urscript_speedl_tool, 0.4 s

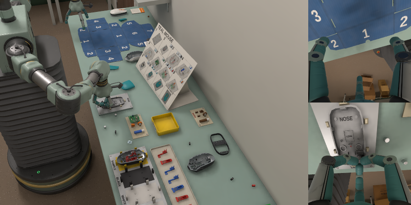R -239 1143 1148, 1 100 1, -27 1 -96, 5, tips 0 -11 132, 10 5 132, -9 5 133. L -470 1042 1806, 0 100 0, 51 0 -86, 142, tips 0 82 147, 71 -41 147, -71 -41 147. Base. Camera 1175, 1 70 72, 100 -1 0

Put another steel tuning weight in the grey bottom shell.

speedl(in_tool([0.000, -0.002, 0.011, 0.00, 0.00, 0.00]), a=5) # right
rq_move(255) # right
set_thumb([0.000, 0.000, 0.000]) # right
set_index([0.000, 0.000, 0.000]) # right
set_middle([0.000, 0.000, 0.000]) # right
speedl(in_tool([0.000, 0.000, 0.000, 0.00, 0.00, 0.00]), a=5) # left
rq_move(0) # left
set_thumb([0.000, 0.000, 0.000]) # left
set_index([0.000, 0.000, 0.000]) # left
set_middle([0.000, 0.000, 0.000]) # left
set_base([0.000, 0.000, 0.000])
